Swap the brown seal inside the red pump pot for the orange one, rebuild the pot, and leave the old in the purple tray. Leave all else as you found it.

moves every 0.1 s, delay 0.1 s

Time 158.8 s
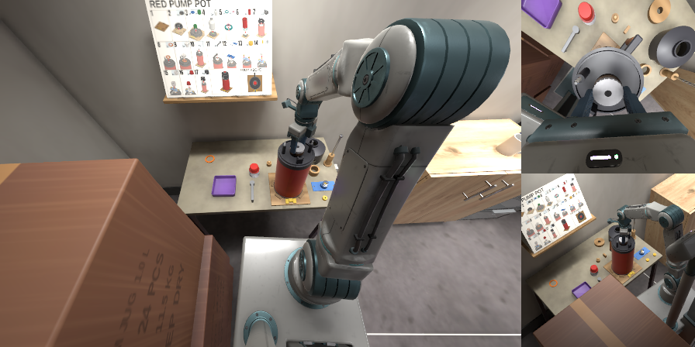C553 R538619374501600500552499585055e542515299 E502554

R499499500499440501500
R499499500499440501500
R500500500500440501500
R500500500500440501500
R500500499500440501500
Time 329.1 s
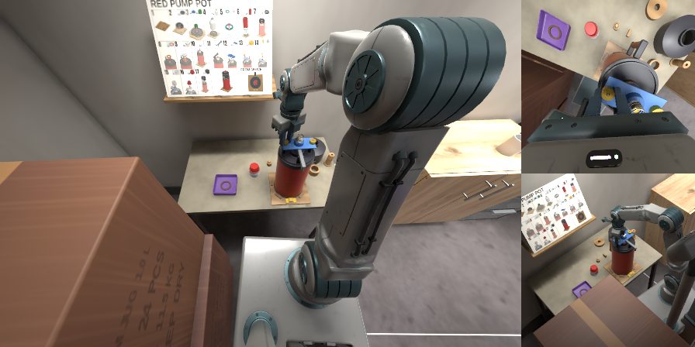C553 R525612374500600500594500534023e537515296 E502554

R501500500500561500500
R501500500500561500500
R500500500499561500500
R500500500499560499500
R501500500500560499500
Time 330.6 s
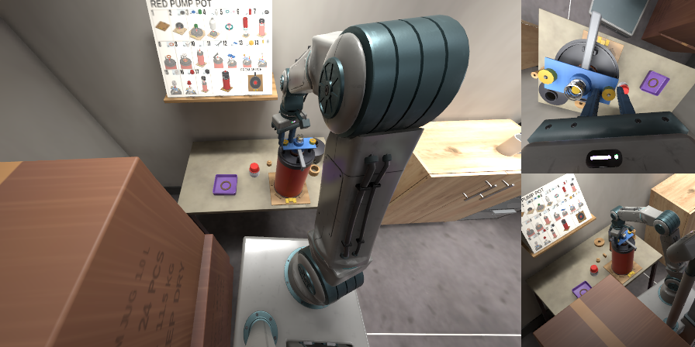C553 R525612374500600500408500460030e530515295 E502554

R499500500500496500500
R500500500500475500500
R500500500500453500500
R500500500500441500500
R500500500500439500500
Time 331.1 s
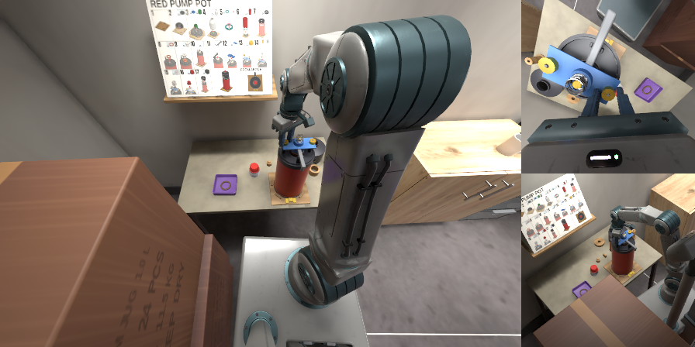C553 R525612374500600500435500424030e531515296 E502554

R500500500500440501500
R500500500500440501500
R501500500500439500500
R500500499500439500500
R500500500500440501500
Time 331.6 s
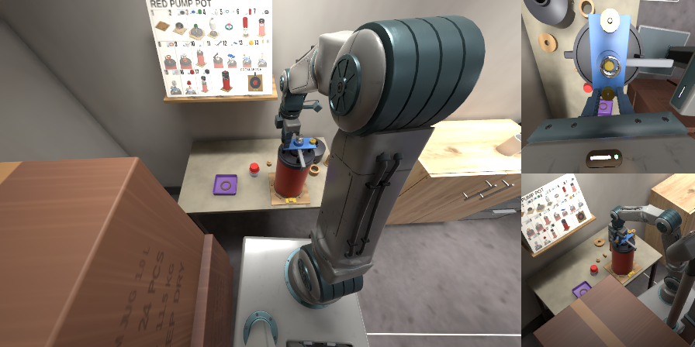C553 R525612374500600500538500408030e534515296 E502554

R500500500500440501500
R500500500500439500500
R500499500500439500500
R500499500500440500500
R501500500500440500500
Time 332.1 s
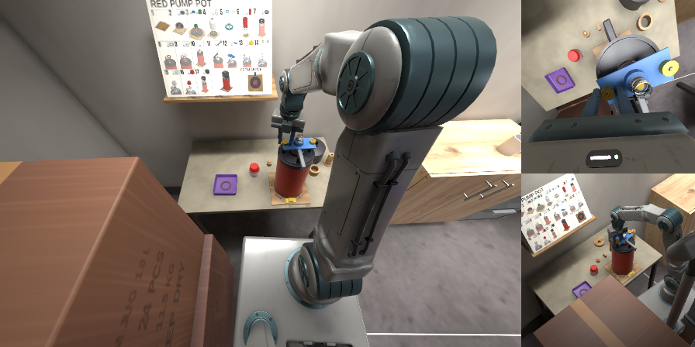C553 R525612374500600500600500492030e537515296 E502554

R500500500500439501500
R500500500500439501500
R500500500500440500500
R500500500501440500500
R500500500501439501500
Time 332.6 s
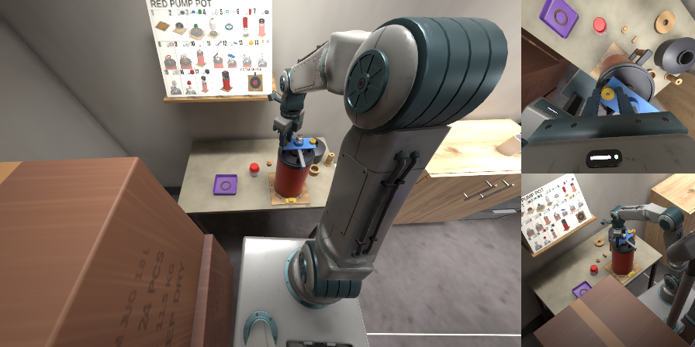C553 R525612374500600500552500585030e539515297 E502554

R501500500500439501500
R500500500500440500500
R499500500500440500500
R500500500501439500500
R501500500501439500500
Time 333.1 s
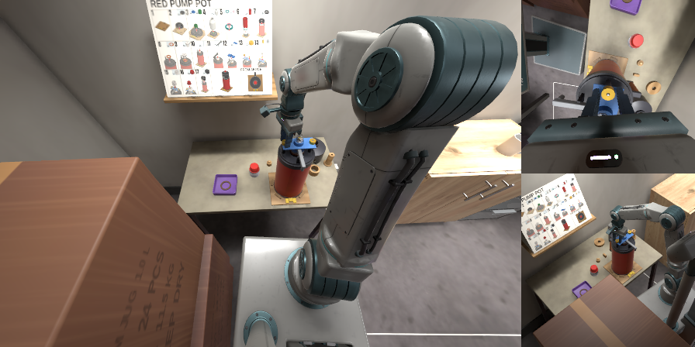C553 R525612374500600500448500585030e542515297 E502554

R500500500500440500500
R500500499500444500487
R500500500500464501500
R500499500500486501500
hold
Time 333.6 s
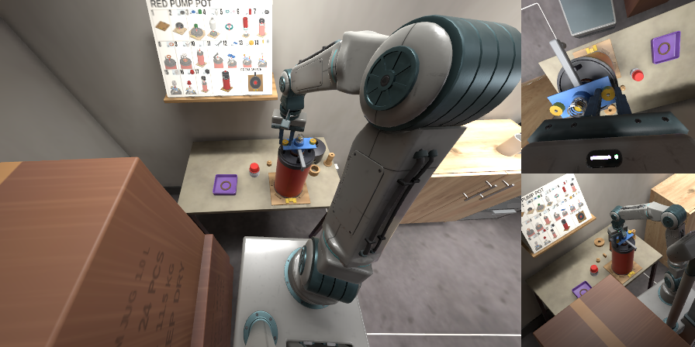C553 R525612374500600500401500515024e544515298 E502554

hold
hold
R501500500500523500500
R501500500500546500500
R500500500500557500500
R500500500500557499500
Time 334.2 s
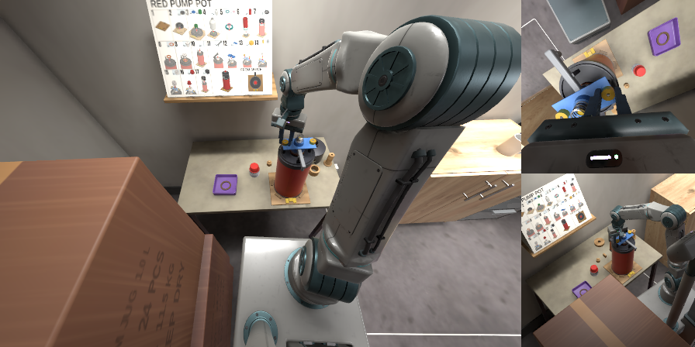C553 R525612374500600500416500554024e543515297 E502554

R501500500500557499500
R501500499499558500500
R501500499499558500500
R501500499499557499500
R501500499499557499500
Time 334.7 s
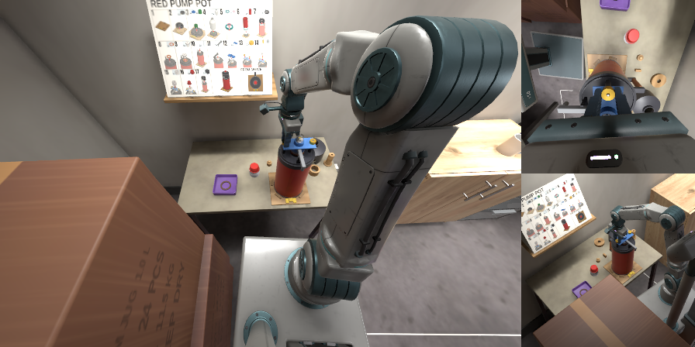C553 R525612374500600501504499600024e540515296 E502554

R500500500499557500500
R500500499499557500500
R500500499499557500500
R501500499499558500500
R501500499499558500500
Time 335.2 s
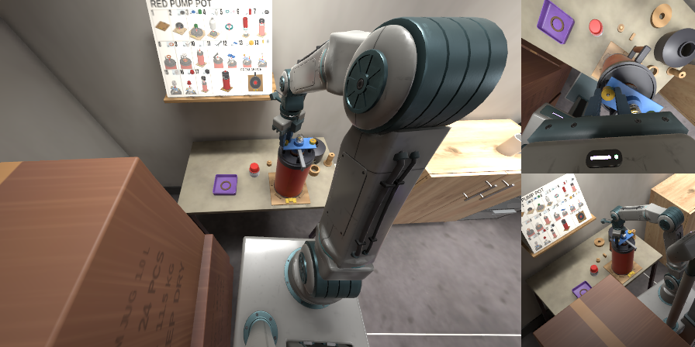C553 R525612374500600500588500547024e537515296 E502554

R501500499499557500500
R500500500499557500500
R500500500500558499500
R501500499500558499500
R501500499500557500500
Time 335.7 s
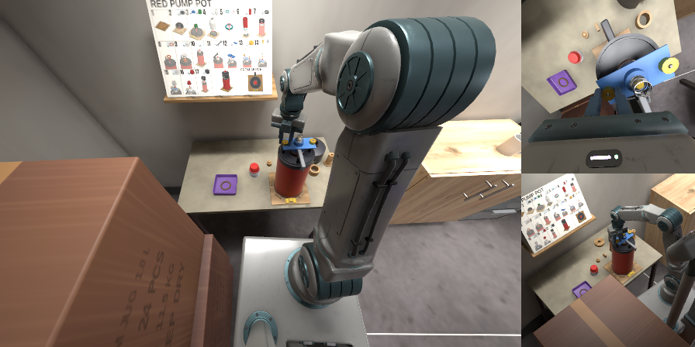C553 R525612374500600500585500447024e535515296 E502554

R501500499499557500500
R500500500500493500504
hold
R500500500500481500504
hold
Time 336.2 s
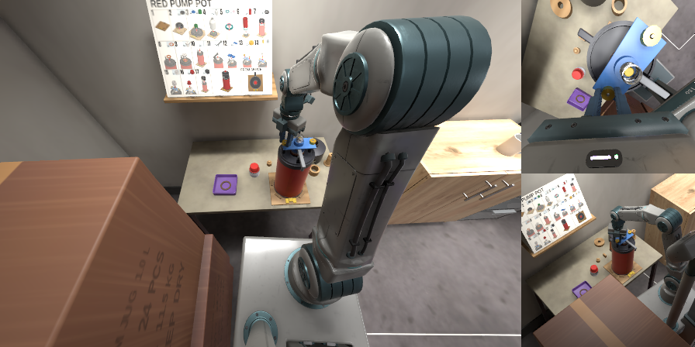C553 R525612374500600500569500428023e535515296 E502554

hold
R501500499500500500510
R500500499500500500507
hold
hold
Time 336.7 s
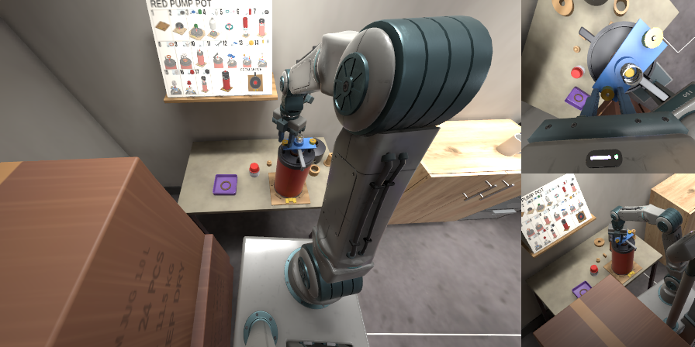C553 R525612374500600500569500428030e535515296 E502554

hold
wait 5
R501490500
R500480501
R497477502500499500500
R492481505500498500503
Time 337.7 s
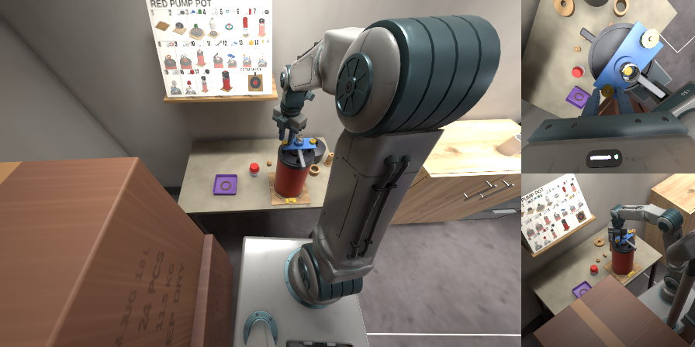C553 R525607374500600500569500428030e535514294 E502554

R481487512500495500500
R470493519500492500508
R462504524500489500500
R461516524500487500509
R467530521500486500500
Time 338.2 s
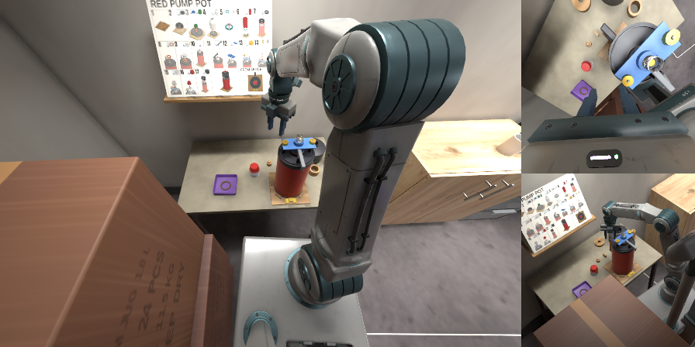C553 R511604383500600500578500438050e530518304 E502554

R474540516500484500510
R483547512501483500500
R488550509501483501509
R491552508500483501500
R493552508500483500505
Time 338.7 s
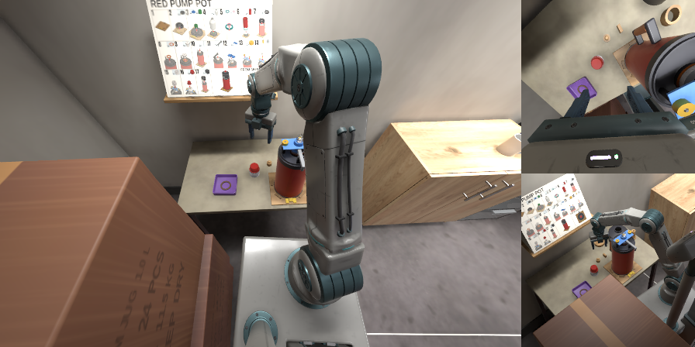C553 R500626390500600500593500464069e525527319 E502554

R493552508501483500500
R492551508501483500500
R491551509500484501500
R490550510500486501500
R490548510501489500500
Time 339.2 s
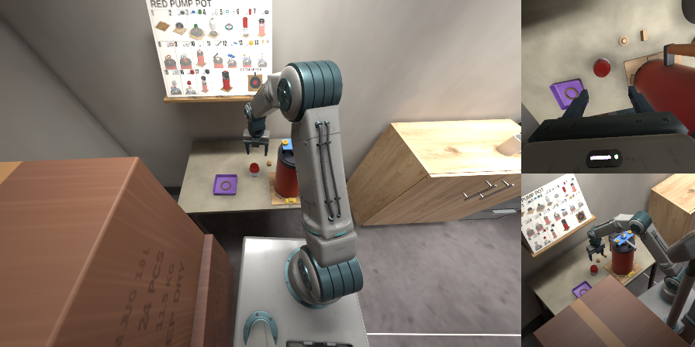C553 R496654395500600500600500493074e522541334 E502554

R490544509501491500500
R493536506
R498526502500498500500
R500513500
hold
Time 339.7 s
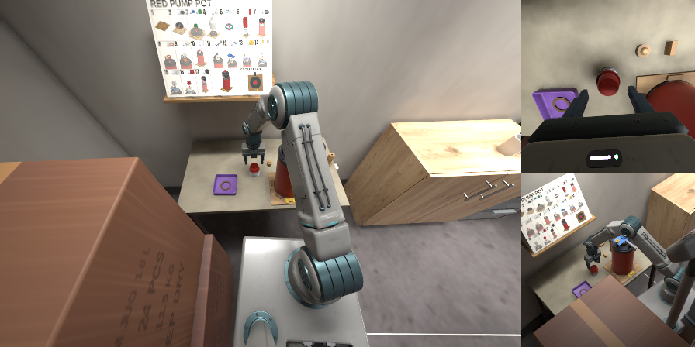C553 R492673398500600500600500504074e518552342 E502554

hold
hold
hold
R500511500
R500522501
R500529501
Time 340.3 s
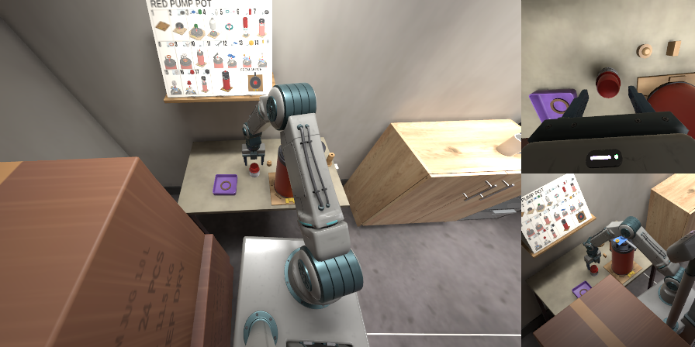C553 R492676398500600500600500504074e518555344 E502554

R500529500
R501526499
R500521500
R500512500
hold
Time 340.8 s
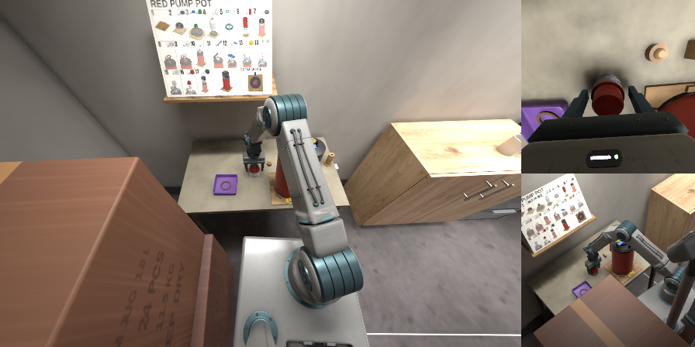C553 R492689398500600500600500504074e516563348 E502554

hold
R500500500500500500480
hold
hold
hold
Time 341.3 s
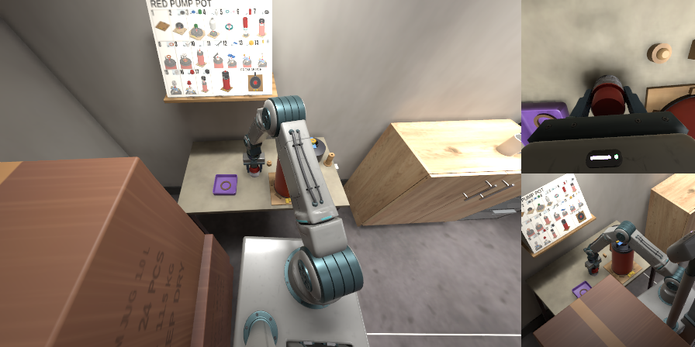C553 R492690398500600500600500504057e516563348 E502554

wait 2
R501488500
R501474499
R503459497
R506452495
R508447495
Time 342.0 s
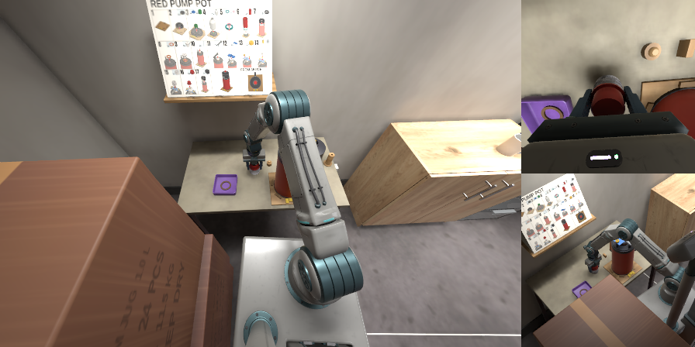C553 R493678397500600500600500504057e519552342 E502554

R509446495500500500500
R509446495
R509446495500499500500
R511447494
R512447494
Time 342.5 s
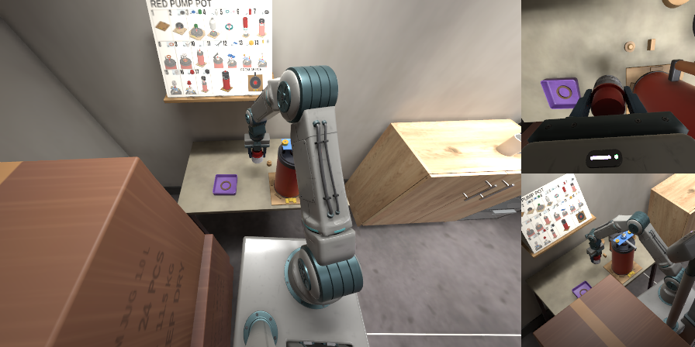C553 R498649394500600501600500505057e525535329 E502554

R512447494
R513448494
R515448494
R516448493
R518449493
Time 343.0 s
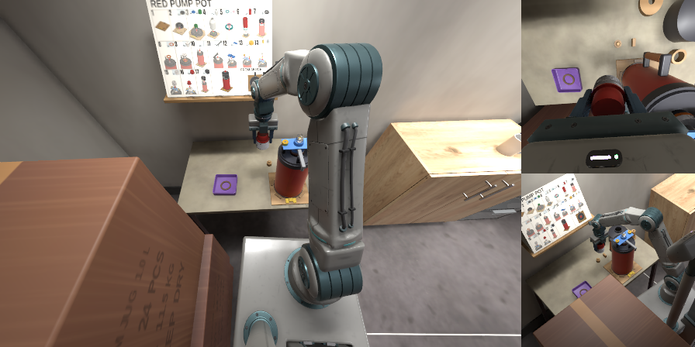C553 R505621391500600501600500505057e531523314 E502554

R520450492
R523452491499499500500
R525453490
R530457487
R535462485
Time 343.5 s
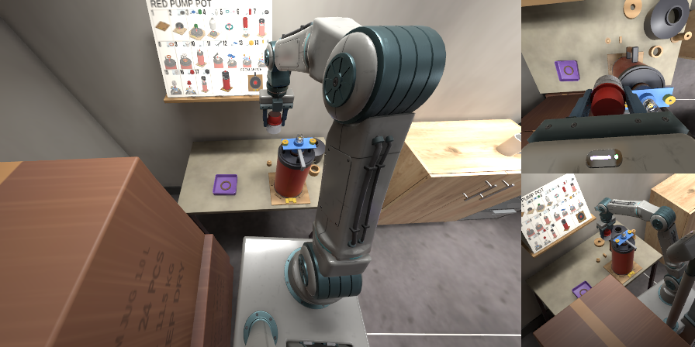C553 R517596386500600500600500506057e536516301 E502554

R540472481
R542483479
R536499480
R527512485
R514520492
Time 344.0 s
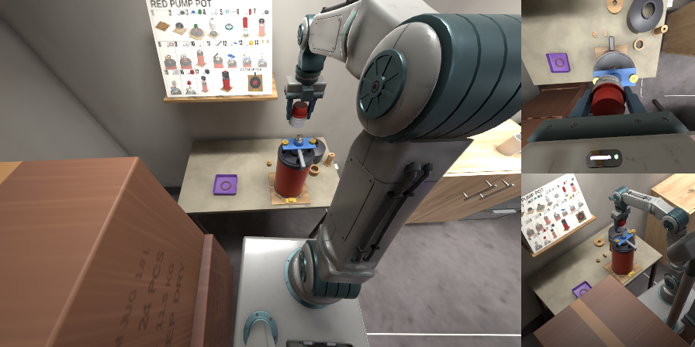C553 R536587376499600500600500506057e540513290 E502554

R505520497
R500514499
hold
hold
hold
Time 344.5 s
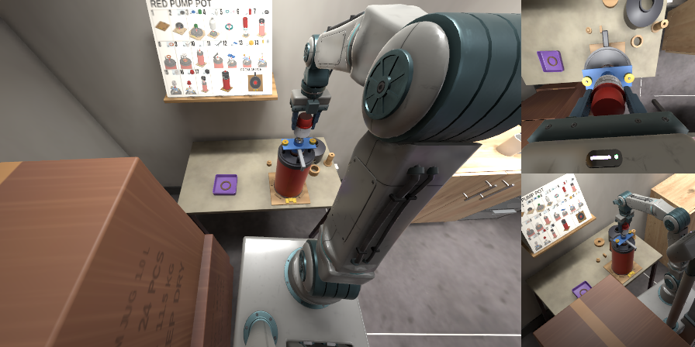C553 R539594375500600500600500506057e540513290 E502554

R500508501
R500517502
R500522501
R500520501
R500513502
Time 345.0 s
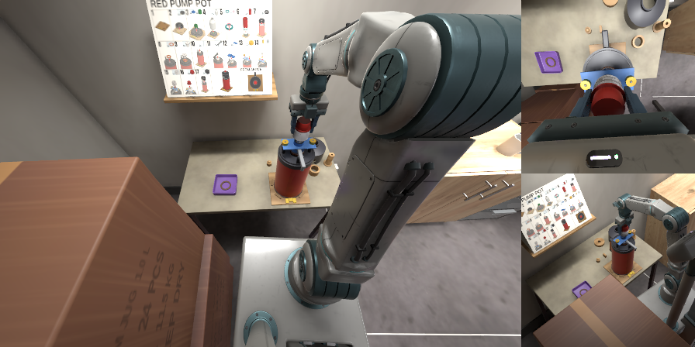C553 R538601375500600500600500506057e541514293 E502554

R500506503
R500502504
R500501503
R500500502
hold
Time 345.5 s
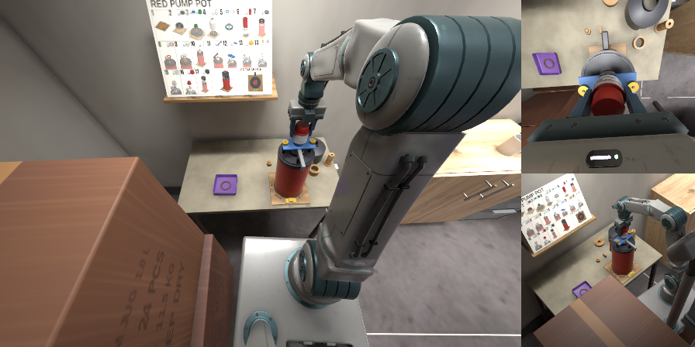C553 R538604377500600500600500506057e541514295 E502554

hold
hold
R500500499
R500500496
R500500495
R500500496
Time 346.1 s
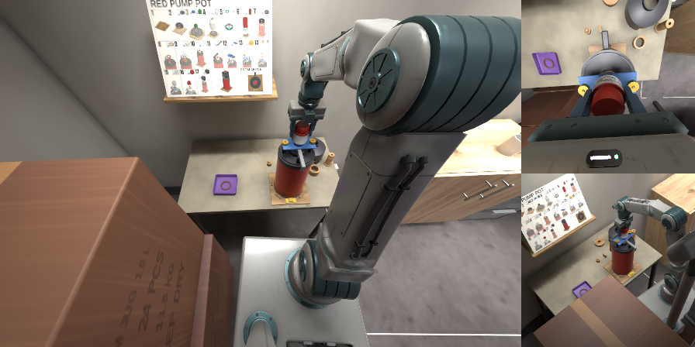C553 R538604376500600500600500506057e541514294 E502554

R500500498
R500501499
R500501499
R500502499
R500503500
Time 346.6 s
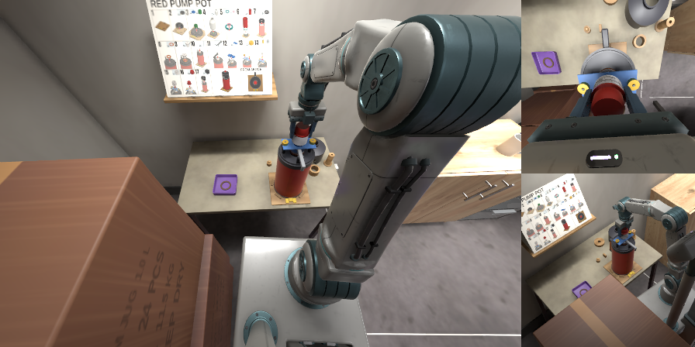C553 R538604375500600500600500506057e541514293 E502554

R500504500
R500505500
R500505500
R500505500
R500505500
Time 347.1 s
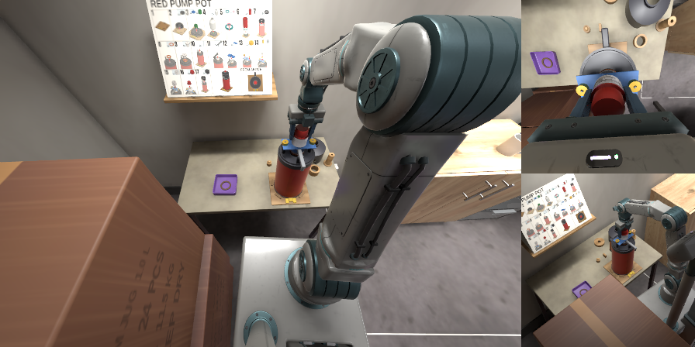C553 R538607375500600500600500506057e541514294 E502554

R500505500
R500505500
R500504500
R500500500
hold
hold
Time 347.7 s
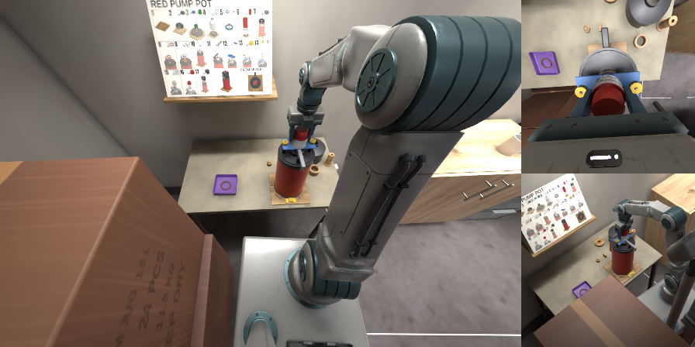C553 R538608375500600500600500506057e541514295 E502554

hold
hold
hold
R500500500500500500517
hold
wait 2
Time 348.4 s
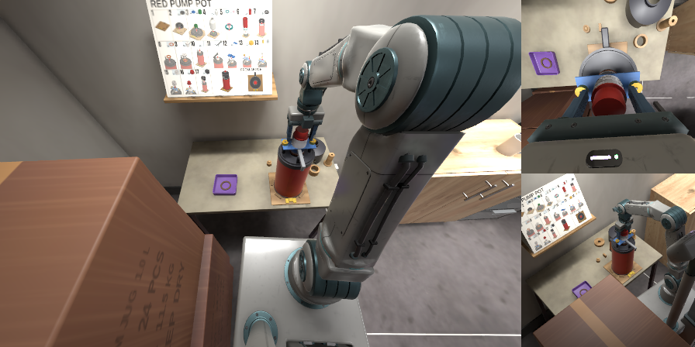C553 R538608375500600500600500506074e541514295 E502554

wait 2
R500488500
R500475500
R500464500
R500461500
R501466501
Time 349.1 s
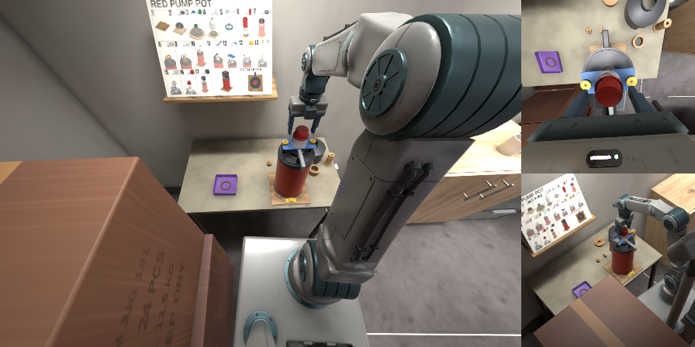C553 R538595375500600500600500506074e540513290 E502554

R502475503
R508487513
R515497524
R522508535
R526516540
